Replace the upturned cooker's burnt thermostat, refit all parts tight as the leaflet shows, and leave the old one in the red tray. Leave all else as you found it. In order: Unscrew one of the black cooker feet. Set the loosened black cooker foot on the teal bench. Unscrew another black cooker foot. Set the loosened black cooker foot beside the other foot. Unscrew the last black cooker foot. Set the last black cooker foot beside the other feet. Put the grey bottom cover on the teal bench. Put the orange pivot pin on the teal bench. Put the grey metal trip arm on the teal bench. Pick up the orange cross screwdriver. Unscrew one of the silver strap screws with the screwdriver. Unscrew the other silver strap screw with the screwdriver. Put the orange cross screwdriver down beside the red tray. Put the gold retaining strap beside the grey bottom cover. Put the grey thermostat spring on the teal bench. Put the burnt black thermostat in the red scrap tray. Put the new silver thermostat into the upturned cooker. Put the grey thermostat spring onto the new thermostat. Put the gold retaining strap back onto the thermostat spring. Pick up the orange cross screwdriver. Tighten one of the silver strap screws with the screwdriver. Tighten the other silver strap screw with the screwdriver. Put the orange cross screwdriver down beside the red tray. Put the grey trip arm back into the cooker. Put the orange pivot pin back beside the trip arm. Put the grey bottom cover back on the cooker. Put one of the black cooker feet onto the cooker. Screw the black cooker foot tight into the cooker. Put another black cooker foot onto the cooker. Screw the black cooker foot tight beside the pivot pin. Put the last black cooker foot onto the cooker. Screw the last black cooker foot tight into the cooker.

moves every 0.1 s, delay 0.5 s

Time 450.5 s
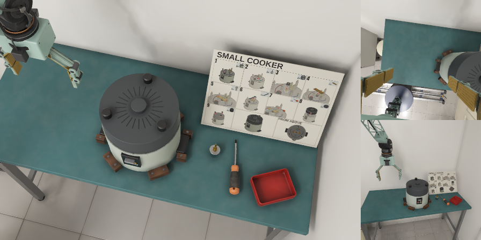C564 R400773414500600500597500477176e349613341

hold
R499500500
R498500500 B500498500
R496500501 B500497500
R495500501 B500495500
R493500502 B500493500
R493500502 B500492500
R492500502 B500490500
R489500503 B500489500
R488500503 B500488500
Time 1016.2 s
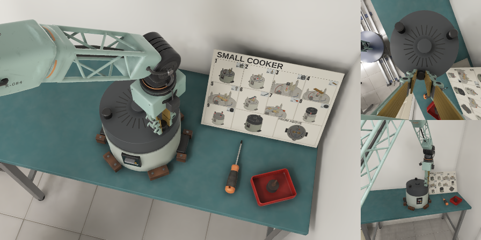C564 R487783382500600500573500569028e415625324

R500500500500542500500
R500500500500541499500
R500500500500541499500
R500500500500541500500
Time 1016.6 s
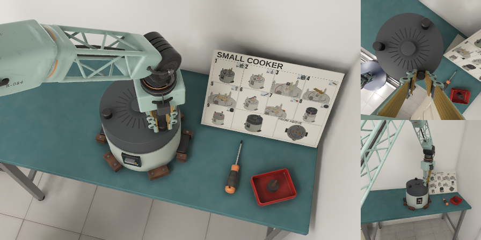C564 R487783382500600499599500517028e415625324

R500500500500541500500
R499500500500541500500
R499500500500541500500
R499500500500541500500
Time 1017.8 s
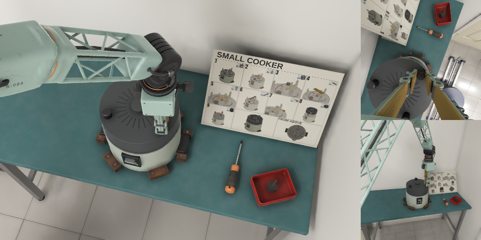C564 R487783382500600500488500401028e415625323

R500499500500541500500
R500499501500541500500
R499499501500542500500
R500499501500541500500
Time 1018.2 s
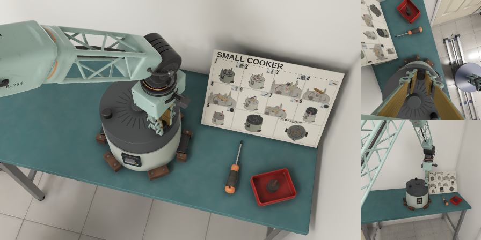C564 R487783381500600500433500426028e415625323

R500499500500541500500
R500499500500541500500
R500499501500539500511
R500499501500526499500
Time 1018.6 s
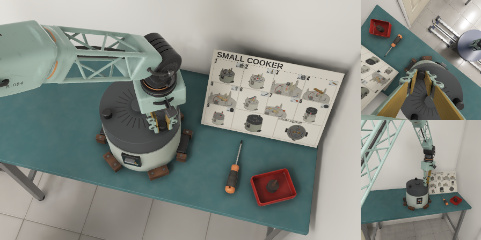C564 R487783381500600500402500478028e415625323

hold
R500500499500501500500
hold
R500500500
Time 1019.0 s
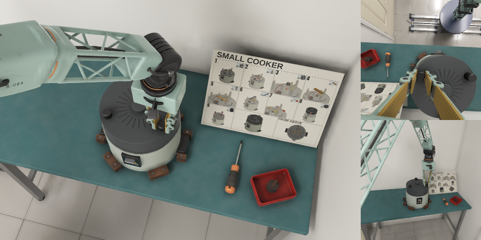C564 R487783381500600500408500539028e415625323

hold
hold
hold
R500500500500483500500
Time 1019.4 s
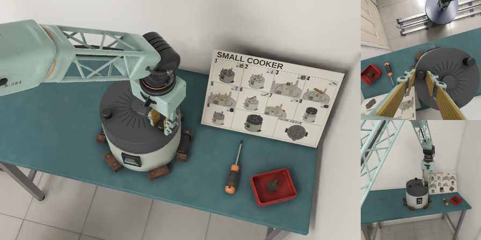C564 R487783382501600500419501559040e415625323

R500500500500466500500
R500500500500459500500
R500500500500459500500
R500500500500459500500
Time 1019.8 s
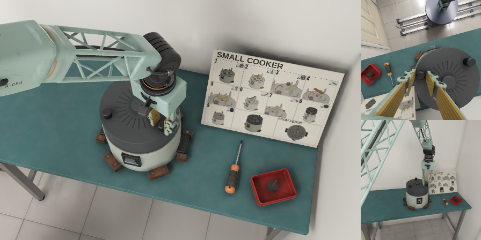C564 R487783382500600500419500559040e415625323

R500500500500460500500
R500500500500460500500
R500500500500460500500
R500500500500459500500
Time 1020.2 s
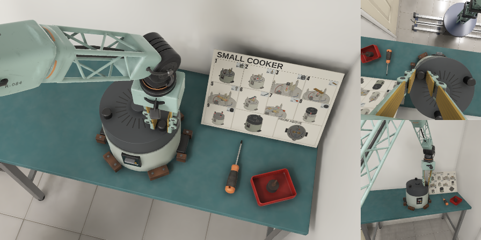C564 R487783382500600500401500515040e415625323

R500500500499459500500
R500500500499460500500
R500500500500460500500
R500500500500459500500
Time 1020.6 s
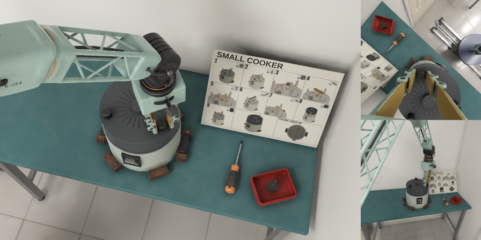C564 R487783382500600500410500456040e415625323

R500500500500459500500
R500500500500460500500
R500500499500460500500
R500500500500460500500
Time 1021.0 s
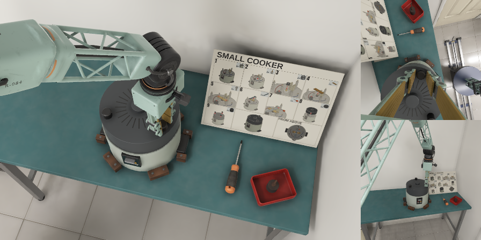C564 R487783382500600500451500413040e415625323

R500500501499459500500
R501500500499459500500
R500500500500460500500
R500500499500460500500
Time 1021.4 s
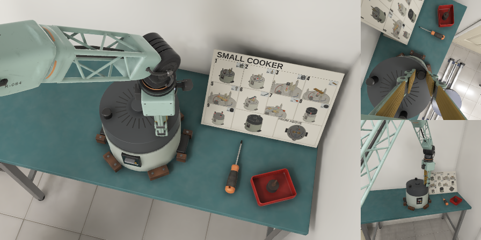C564 R487783381500600500510500401040e415625323

R500500500500460500500
R500500501500459500500
R500500500500459500500
R500500500500460500500
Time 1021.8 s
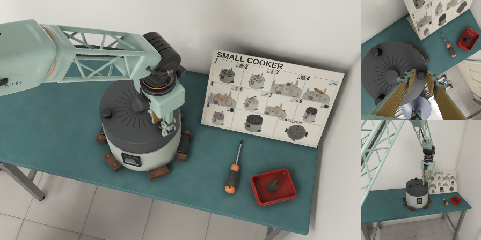C564 R487783382500600500566499425040e415625324

R500500500500460500500
R500500500499459500500
R500500500499460500500
R500500500500460500500
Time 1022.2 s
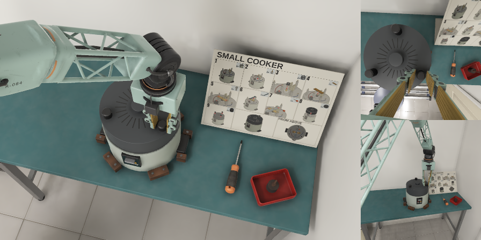C564 R487783382500600500597500476040e415625323

R500500499500460500500
R500500500500459500500
R500500501500459500500
R500500500500460500500
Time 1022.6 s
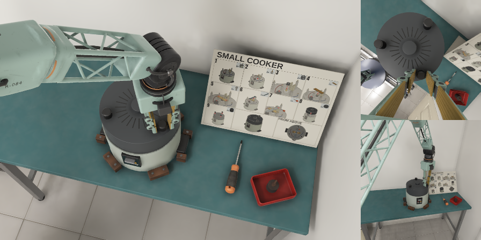C564 R487783382500600500594500535040e415625323

R500500499500465500500
R500500500500480500500
hold
R500500500500500500500
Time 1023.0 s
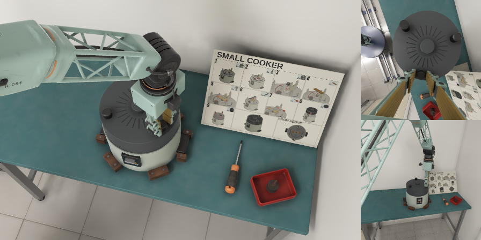C564 R487783382500600500556500583040e415625323

R500500500500500500461
hold
hold
hold
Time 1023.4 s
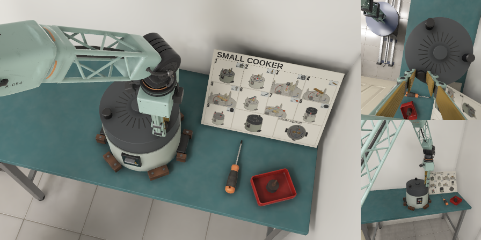C564 R487783382500600500519500598040e415625323

hold
hold
R500500500500506500500
R500500500500521500500
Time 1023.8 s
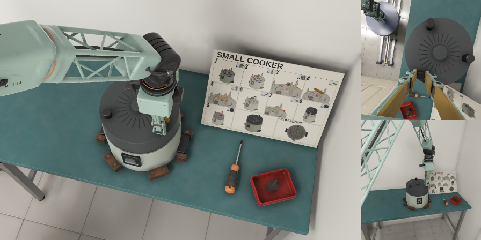C564 R487783382501600500519500598029e415625323

R500500500500535500500
R500500500500540500500
R500500500500541500500
R500500500500541500500
R500500500500541500500
